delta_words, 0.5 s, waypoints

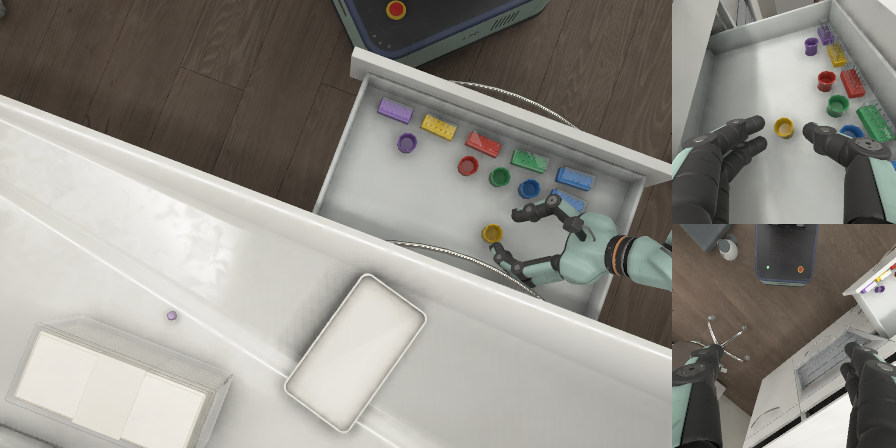R -224 719 597, 0 100 0, 41 0 -91, 152, tips 0 -92 177, 15 90 178, -15 90 178. L 301 1154 70, -64 74 20, 44 14 89, 48, tips 0 36 176, 15 -34 178, -15 -34 178. Camera 1218, 1 100 8, 100 -1 0

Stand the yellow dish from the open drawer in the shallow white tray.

R right 0 L left 25 down 33 away 7 tipaway 0 open 1t500499500i500500500m500500500
